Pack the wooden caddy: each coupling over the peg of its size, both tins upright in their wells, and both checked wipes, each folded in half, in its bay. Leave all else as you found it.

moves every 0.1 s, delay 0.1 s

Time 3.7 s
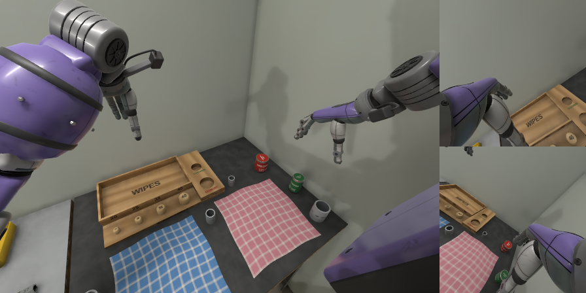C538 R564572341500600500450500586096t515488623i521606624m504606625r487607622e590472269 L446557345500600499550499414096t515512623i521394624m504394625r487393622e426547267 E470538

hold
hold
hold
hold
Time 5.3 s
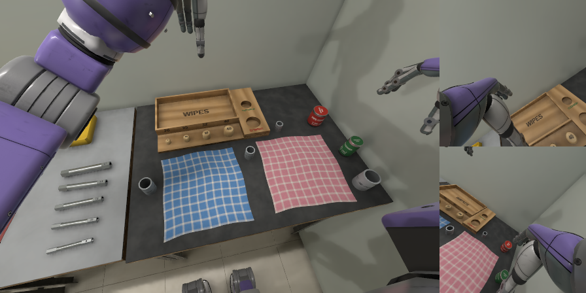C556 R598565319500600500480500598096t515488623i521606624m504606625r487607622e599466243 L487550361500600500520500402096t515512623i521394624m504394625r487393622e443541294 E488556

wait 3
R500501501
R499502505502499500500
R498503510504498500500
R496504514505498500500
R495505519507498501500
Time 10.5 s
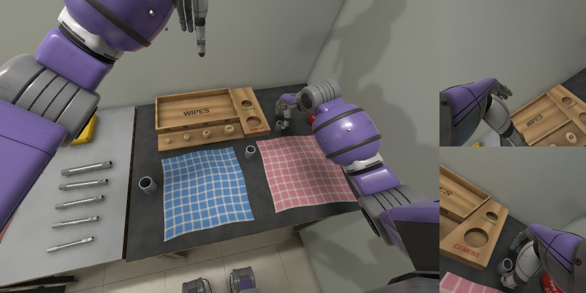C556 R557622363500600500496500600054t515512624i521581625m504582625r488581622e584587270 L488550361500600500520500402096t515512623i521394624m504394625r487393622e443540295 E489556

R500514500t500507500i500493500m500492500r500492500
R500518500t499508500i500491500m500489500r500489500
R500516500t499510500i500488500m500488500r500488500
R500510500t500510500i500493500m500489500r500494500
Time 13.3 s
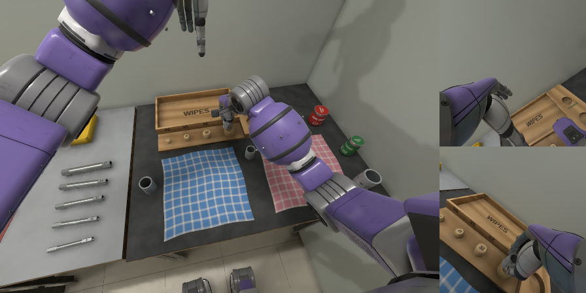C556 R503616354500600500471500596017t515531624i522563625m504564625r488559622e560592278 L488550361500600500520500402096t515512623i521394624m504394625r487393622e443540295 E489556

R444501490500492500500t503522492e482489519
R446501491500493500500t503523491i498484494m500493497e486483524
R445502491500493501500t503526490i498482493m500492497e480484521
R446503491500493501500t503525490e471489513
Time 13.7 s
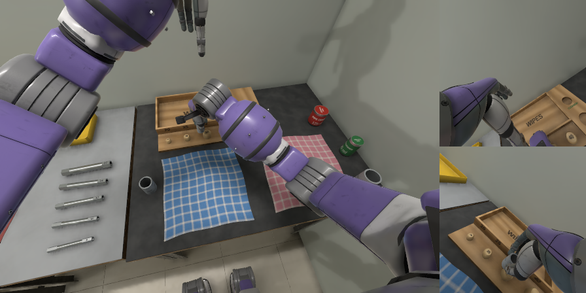C556 R480617350500600500461500592017t515532623i521563625m504564625r488559622e551588285 L488550361500600500520500402096t515512623i521394624m504394625r487393622e443541295 E489556

R446503490500493501500
R447503491500493501500
R458507493500494501500
R471511495500496500500
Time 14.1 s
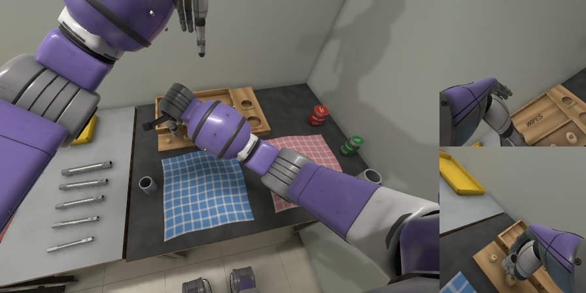C556 R461618347500600500453500588017t515532623i521563625m504564625r488559622e537584288 L488550361500600500520500402096t515512623i521394624m504394625r487393622e443541295 E489556

R485509497501498500500
hold
Rt502523491i499483494
hold
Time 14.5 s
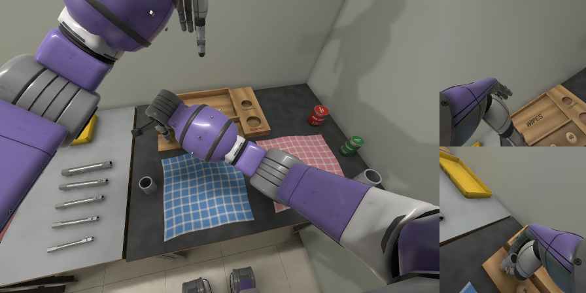C556 R453621346500600501449499586017t515532623i521563625m504564625r488559622e531583288 L488550361500600500520500402096t515512623i521394624m504394625r487393622e443540295 E489556

R501501500
R501505499
R501510498
R501513498
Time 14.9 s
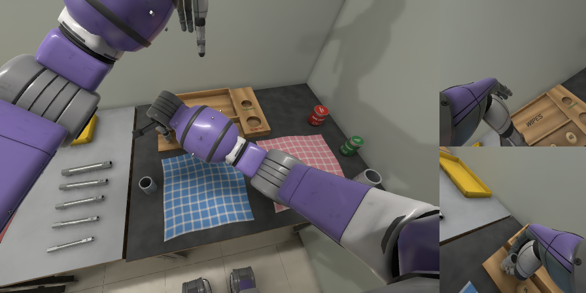C556 R453622345500600501450499586017t515532623i520563625m503564625r488559622e531583287 L488550361500600500520500402096t515512623i521394624m504394625r487393622e443540295 E489556

R500513499
R500509500
R500504500
hold
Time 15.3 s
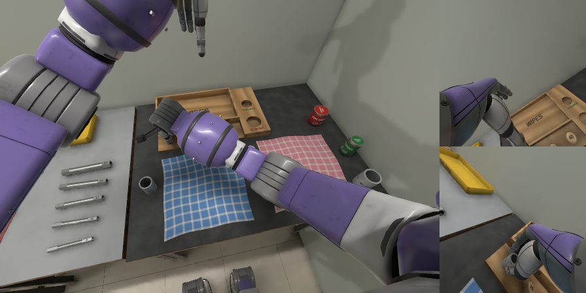C556 R453626345500600500450499586017t515532623i520563625m503564625r488559622e531584286 L488550361500600500520500402096t515512623i521394624m504394625r487393622e443541295 E489556

hold
R500501500t502517494i500487496m501494498
Rt500506499i500496499m500498500
R500502500t500499500i500501500m500501500r500501500
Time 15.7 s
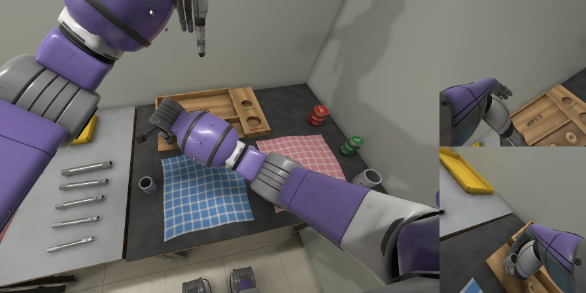C556 R453626345500600501450499586017t515532623i520563625m504564625r488559622e531584286 L488550361500600500520500402096t515512623i521394624m504394625r487393622e443540295 E489556

Rt500499500m500501500r500502500
R501500500t500499500i499502500m500502500r500503500
R500497501t500498500i500502500m500503500r500503500
R500489501t500494500i500506500m500506500r500507500
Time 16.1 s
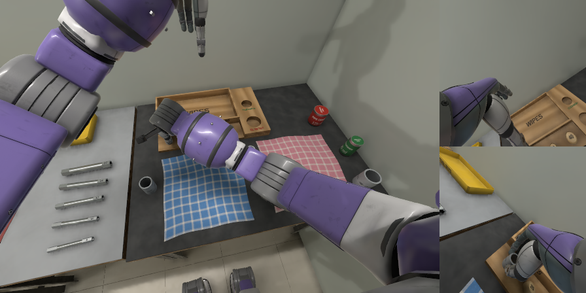C556 R453627345500600501450499586022t515529624i520566625m504566625r488561622e531585286 L488550361500600500520500402096t515512623i521394624m504394625r487393622e443541295 E489556

R501480500t500489500i500511500m500511500r500514500
R510479498500501500500t500485500i500514500m500514500r500518500
R520483497499502500500m500510500r500512500
R534491494499504500500r500507500e530508498
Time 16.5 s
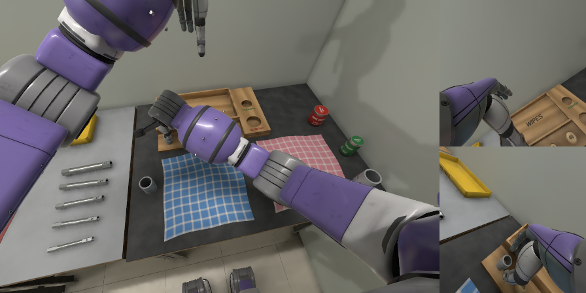C556 R456620345500600501450499587048t514516624i520579626m503580625r488578622e533584287 L488550361500600500520500402096t515512623i521394624m504394625r487393622e443540295 E489556

R545495493500506500500e539510494
R552499491500507500500
R552499491500507500500
R552501491499506500500
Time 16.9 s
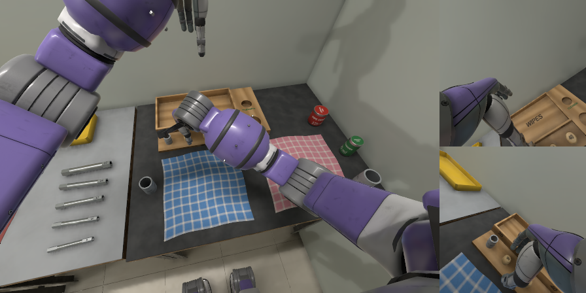C556 R471618342499600501457499590055t514512624i520581625m503582625r488582622e547588285 L488550361500600500520500402096t515512623i521394624m504394625r487393622e443541295 E489556

R552500492499506499500
R552500492499507499500
R553500491499507500500
R552500491500507500500e544496483
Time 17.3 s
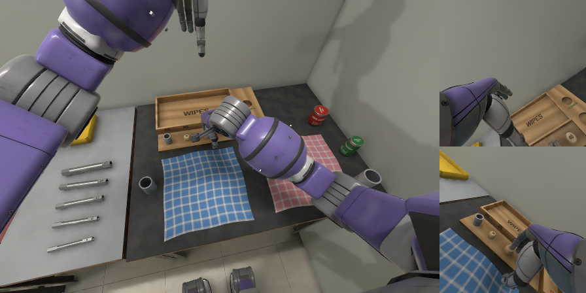C556 R495618338499600500466500594055t514512624i520582625m503582625r488582622e564591278 L488550361500600500520500402096t515512623i521394624m504394625r487393622e443541295 E489556

R553500491500507499500e545493482
R552500492499506499500
R550502492499506500500
R539507494500505500500
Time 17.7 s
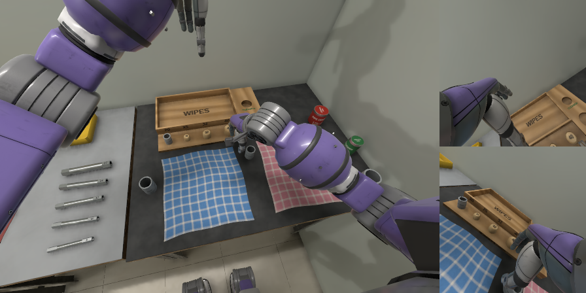C556 R514617335500600500474500597055t514512624i520582625m503582625r488582622e582588270 L488550361500600500520500402096t515512623i521394624m504394625r487393622e443541295 E489556

R526511495500504500500
R513509498
hold
R500501500
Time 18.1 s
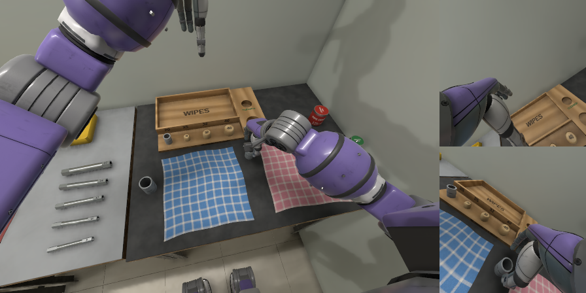C556 R526620333499600500479500598055t514512624i520582625m503582625r488582622e591586263 L488550361500600500520500402096t515512623i521394624m504394625r487393622e443541295 E489556

hold
R500501500t501504501i501497500m501497500r500497500
R499507499500500499500t501510501i501492500m501492500r500491500
R499514499t500513500i500488500m500488500r500488500
R499518499t500511500i500488500m500488500r500487500
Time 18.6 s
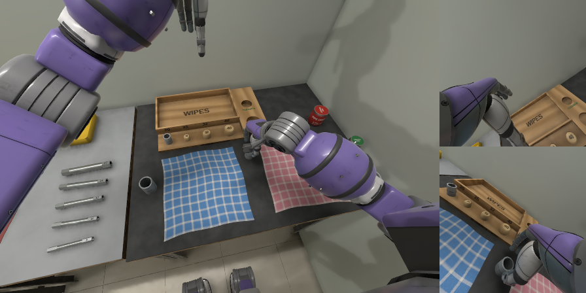C556 R526622332500600500479500598043t515518625i521576626m504577625r488576622e591586263 L488550361500600500520500402096t515512623i521394624m504394625r487393622e443541295 E489556

R500517500t500504500i500495500m500495500r500495499
R500511500t501509498i500494499m500498499r500495499
Rt502524492i499487496m500494498r500496500
Rt503534486i499480493m500490496
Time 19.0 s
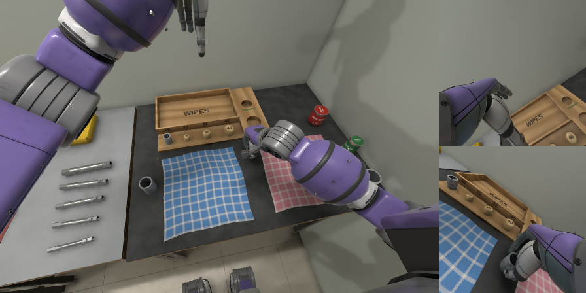C556 R526628333500600500479500598027t515526624i521568625m504569625r488567621e590587261 L488550361500600500520500402096t515512623i521394624m504394625r487393622e443541295 E489556

Rt503530488
Rt503529488i499480493m501488496r500498500
Rt503529488i499479493
Rt503530487m501487496
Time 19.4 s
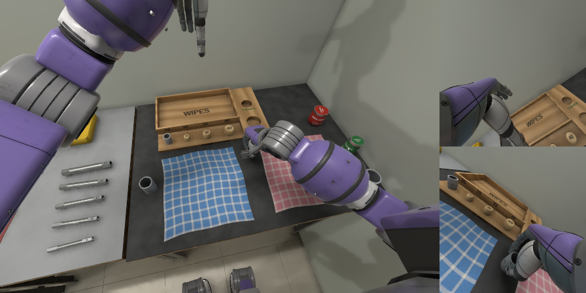C556 R526628332500600500479500598021t515531623i521566625m504569625r488563622e590588261 L488550361500600500520500402096t515512623i521394624m504394625r487393622e443541295 E489556

hold
R499499500t503528489i499482494m501488496
R495491501499499499500t503526490i499483494m501489496
R488482504t502524491i499484495
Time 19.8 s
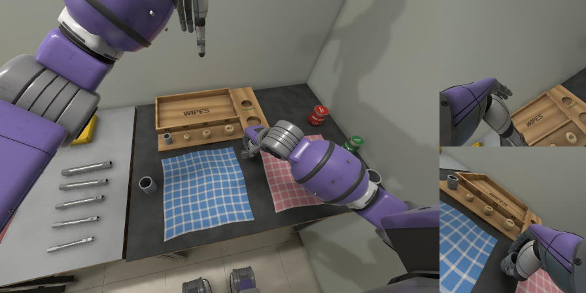C556 R526628332500600500480500598021t515531623i522565625m504568625r488562622e590587261 L488550361500600500520500402096t515512623i521394624m504394625r487393622e443541295 E489556

R473480508500498500500t502523492i498485495m501490497
R460484511t502522492i498486495
R453488514500497500500t502521493
R451489515500497500500i499487496
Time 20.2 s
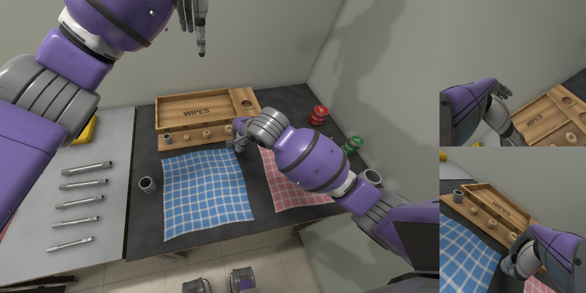C556 R514621336501600499477501597022t515530623i521565625m504568625r488562622e581589268 L488550361500600500520500402096t515512623i521394624m504394625r487393622e443540295 E489556

R451491514500497500500t502521493
R450492514500497500500t502521493i499488496m500491497
R451493514500497500500t502520493e459495522
R451494514501497500500e460492521
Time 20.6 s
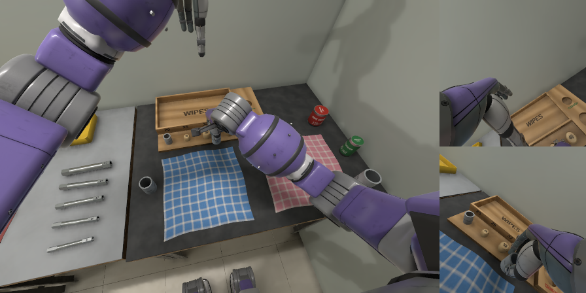C556 R494617342501600499473501596022t515530624i521565625m503568625r488562622e563591278 L488550361500600500520500402096t515512623i521394624m504394625r487393622e443540295 E489556

R452497514501497501500
R453500513500497501500t502522493i499487496
R463505510500498500500
R474509507
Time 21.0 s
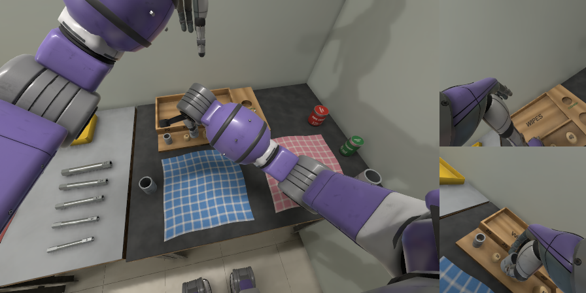C556 R474616347501600499469501595022t515530624i521565625m503568625r488562622e546587286 L488550361500600500520500402096t515512623i521394624m504394625r487393622e443540295 E489556

R488508503
R496503501501499501500
R500500500
Rt502520493
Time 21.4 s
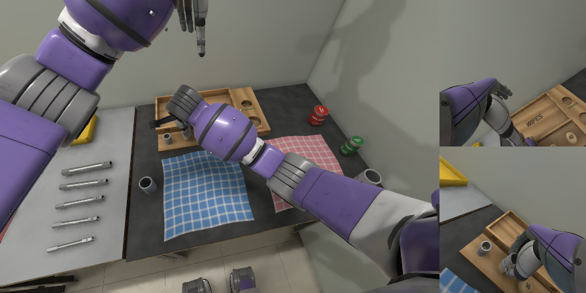C556 R469619349501600499468501595022t515530624i521565625m503568625r488562622e540586287 L488550361500600500520500402096t515512623i521394624m504394625r487393622e443541295 E489556

R500501500
R499506500
R499511500
R499515500
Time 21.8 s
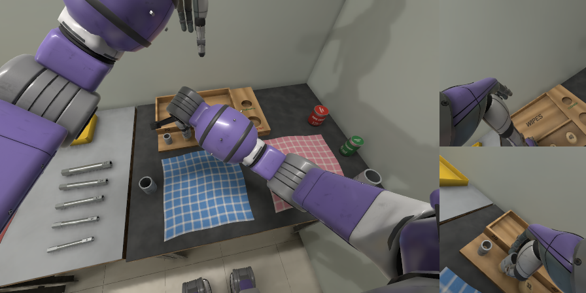C556 R469620349501600500468500595022t515530624i521565625m503568625r488562622e540586286 L488550361500600500520500402096t515512623i521394624m504394625r487393622e443541295 E489556

R499516500
R500510500
hold
R501501500
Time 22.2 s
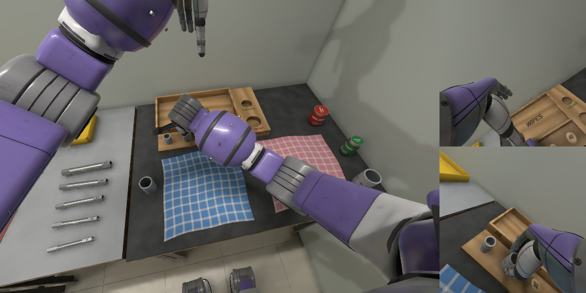C556 R469625349501600500468501595022t515529624i521565625m503568625r488562622e540587285 L488550361500600500520500402096t515512623i521394624m504394625r487393622e443541295 E489556

hold
Rt500515495i500491497m501493497
R500502500t500505499i500497499m500498499
Rt500499500i500501500m500501500r500501500
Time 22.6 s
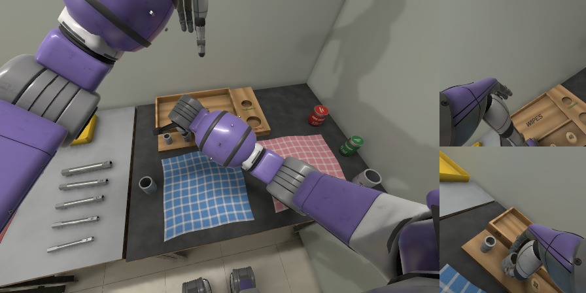C556 R469625349500600500468500595022t515529624i521565625m503568625r488562622e540587285 L488550361500600500520500402096t515512623i521394624m504394625r487393622e443541295 E489556

R500502500i499502500m500502500r500502500
Rt500499499i500502500m500502500r500503500
R500500500t500499500i500502500m500503500r500503500
R500497500t500494500i500506500m500505500r500507500
